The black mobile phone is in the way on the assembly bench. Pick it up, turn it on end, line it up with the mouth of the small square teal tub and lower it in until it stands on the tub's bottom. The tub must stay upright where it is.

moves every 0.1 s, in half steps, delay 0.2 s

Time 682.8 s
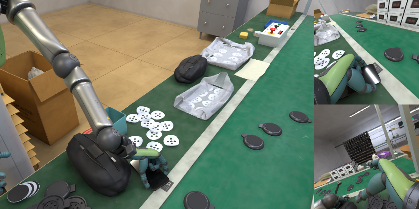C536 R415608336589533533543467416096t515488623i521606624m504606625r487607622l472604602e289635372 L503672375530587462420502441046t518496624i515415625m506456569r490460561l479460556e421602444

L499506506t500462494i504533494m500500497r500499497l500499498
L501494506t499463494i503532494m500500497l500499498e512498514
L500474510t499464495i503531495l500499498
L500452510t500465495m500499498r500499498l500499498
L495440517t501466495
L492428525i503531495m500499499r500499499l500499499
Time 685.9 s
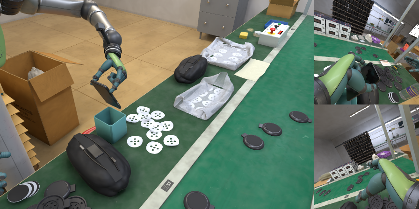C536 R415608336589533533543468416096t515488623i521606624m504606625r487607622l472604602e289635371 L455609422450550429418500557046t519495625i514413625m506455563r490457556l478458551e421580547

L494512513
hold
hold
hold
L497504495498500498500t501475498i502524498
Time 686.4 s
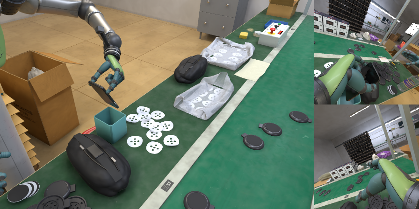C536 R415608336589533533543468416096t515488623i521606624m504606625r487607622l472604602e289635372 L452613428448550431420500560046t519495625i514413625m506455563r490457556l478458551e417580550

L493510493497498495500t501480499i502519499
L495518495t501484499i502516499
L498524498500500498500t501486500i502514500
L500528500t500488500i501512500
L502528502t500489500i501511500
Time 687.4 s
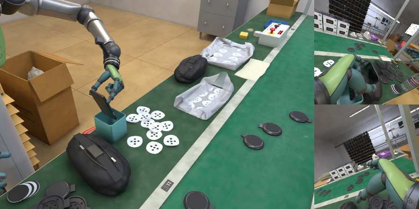C536 R415608336589533533543468416096t515488623i521606624m504606625r487607622l472604602e289635372 L451624427450550430420503560047t518496624i513413625m506455563r490457556l478458551e416587548

L500532500t501492500m500501501
L500530500i501508500r500500501l500501501
L502528500
L500526500m500500501
L500524502
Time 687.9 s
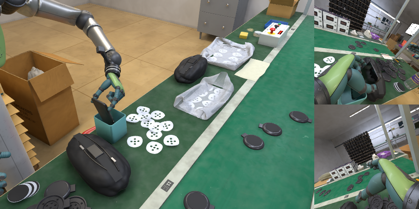C536 R415608336589533533543468416096t515488623i521606624m504606625r487607622l472604602e289635372 L451633427450550430420503560047t518496624i514412625m506456564r490458557l479459552e414592546

L500524502m500500501e499508496
L500522500
L502518500
L502516502
L502514500
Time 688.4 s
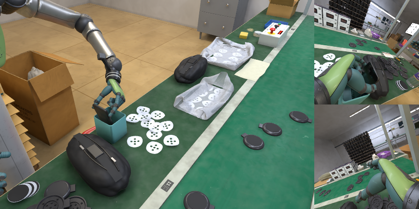C536 R415608336589533533543468416096t515488623i521606624m504606625r487607622l472604602e289635372 L451640427450550430420503560047t518496624i514412625m506456565r490458558l478459553e413596545

L500512500
L500510500
L500508500
hold
hold
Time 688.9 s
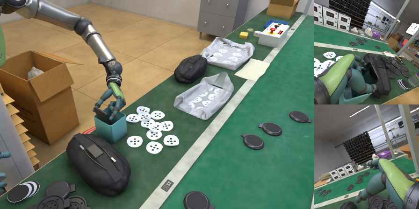C536 R415608336589533533543468416096t515488623i521606624m504606625r487607622l472604602e289635372 L452643427450550430420503560047t518496624i514412625m506456566r490458558l478459553e412598543

L500500502
hold
hold
L500494500498500502500t500493500i501507500m500500501r500501501l501500501
L498492498495500503500
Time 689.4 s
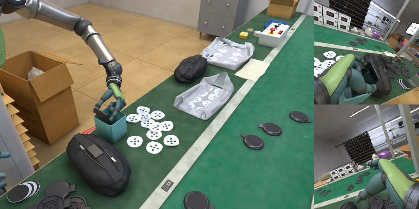C536 R415608336589533533543468416096t515488623i521606624m504606625r487607622l472604602e289635372 L452644427450550430420503560047t518496624i514412625m506456566r490458558l478459553e412599543

L498494498493500505500
L498498500491500507500m500500501r500500501
Li500506500l500500501
L498500498497500504500t500493500
L500502498
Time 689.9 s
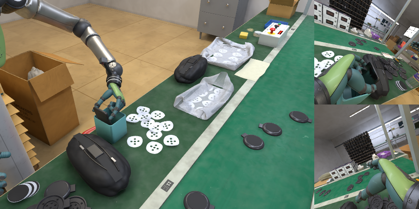C536 R415608336589533533543468416096t515488623i521606624m504606625r487607622l472604602e289635372 L451643427448545427420503559047t518496624i514412625m506456567r490458559l479459554e410601543

L500504500
hold
hold
hold
L500500500t500497500i500503500
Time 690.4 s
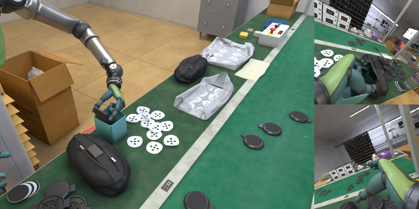C536 R415608336589533533543468416096t515488623i521606624m504606625r487607622l472604602e289635372 L451643427447543427420502559047t517496624i514412625m506456567r490458560l478460554e410602542

L500502500t501500500i500501500
Lt500501500i500499500
Lt500502500i500498500
Lt500502500i500498500
Lt500503500i500497500
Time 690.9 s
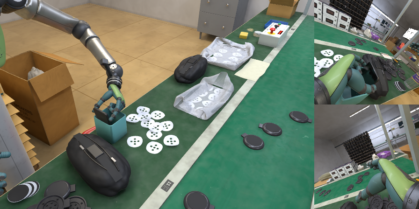C536 R415608336589533533543468416096t515488623i521606624m504606625r487607622l472604602e289635372 L451643427447543427420503559049t517497624i513411625m506456567r490458560l478460554e409602542

Lt500508500i501492500m500500503r500500502l500500502
Lt498510500i501492501m500501505r500502503l501501503
Li501492500m500500505r500502503l501501504
Li501496500m500500504r500501503
Ll500500502
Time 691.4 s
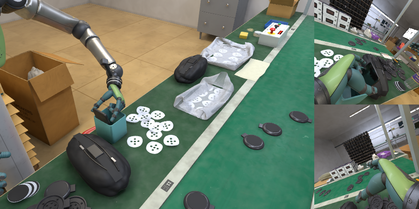C536 R415608336589533533543468416096t515488623i521606624m504606625r487607622l472604602e289635372 L451643427447543427420502559061t517505624i514402625m506456570r490459562l478460556e409602542

Lr500500502l500500501
Lm500500501r500500502
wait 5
L504494503
L508484512
L516468523
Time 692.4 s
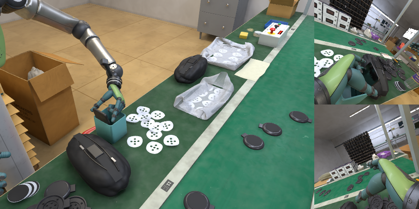C536 R415608336589533533543468416096t515488623i521606624m504606625r487607622l472604602e289635372 L451643427447543427420502559067t515509624i515398625m506456574r490460566l479461559e409602542

L525452535
L529440542
L531436544
L531434542e506452525
L529434542e506452523
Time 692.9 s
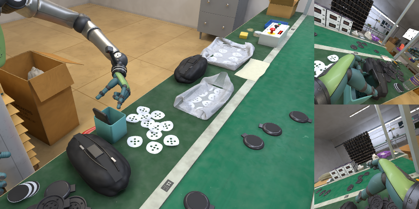C536 R415608336589533533543468416096t515488623i521606624m504606625r487607622l472604602e289635372 L457632435447543427419502559067t515509624i515398625m506456574r490460566l479461559e410596547

L525442535
L520454528
L513470516
L505488507
hold
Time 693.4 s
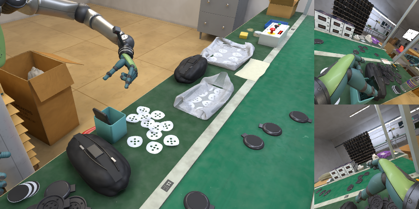C536 R415608336589533533543468416096t515488623i521606624m504606625r487607622l472604602e289635371 L464617444447543427419502559067t515509624i515398625m506456574r490460566l479461559e411585553

hold
hold
hold
hold
hold
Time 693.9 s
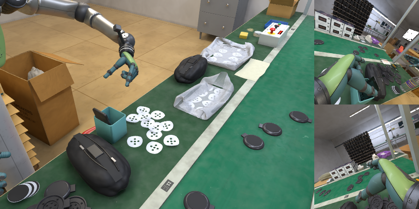C536 R415608336589533533543468416096t515488623i521606624m504606625r487607622l472604602e289635372 L464616445447543427420502559067t515509624i515398625m506456574r490460566l479461559e411584553

hold
hold
hold
hold
hold
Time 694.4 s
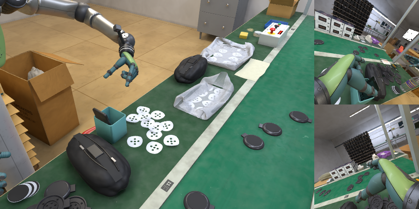C536 R415608336589533533543468416096t515488623i521606624m504606625r487607622l472604602e289635372 L464616445447543427420502559067t515509624i515398625m506456574r490460566l479461559e411584553

done
